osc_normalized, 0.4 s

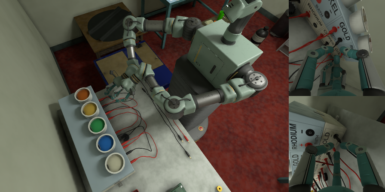R 605 -259 870, 87 6 -48, -49 13 -86, 20, tips 0 -18 146, 16 9 147, -16 9 146. L 588 -155 966, 85 4 -52, 52 4 85, 20, tips 0 18 146, 16 -9 147, -15 -9 146. Base. Camera 678 296 1788, -26 -40 -88, -86 51 2

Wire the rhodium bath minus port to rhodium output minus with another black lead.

[-0.237, 0.000, 0.166, 0.027, 0.054, -0.269, 0.72, 0.000, 0.000, 0.000, 0.000, 0.000, 0.000, 0.000, 0.000, 0.000, -0.159, 0.256, -0.006, -0.091, 0.245, 0.348, 0.72, 0.000, 0.000, 0.000, 0.000, 0.000, 0.000, 0.000, 0.000, 0.000, 0.000, 0.000, 0.000]
